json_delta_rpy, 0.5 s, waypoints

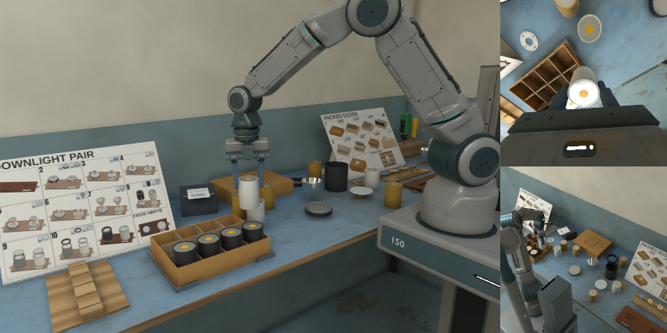R 384 -380 171, -1 1 -100, -87 50 1, 54. Base. Camera 862 371 469, -52 -81 -27, -84 55 -3

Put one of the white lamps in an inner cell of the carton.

{"arm": {"position": {"x": 96.2, "y": 1.3, "z": -3.1}, "rotation": {"roll": 0.1, "pitch": -0.4, "yaw": 7.2}, "grip": 0.40}}
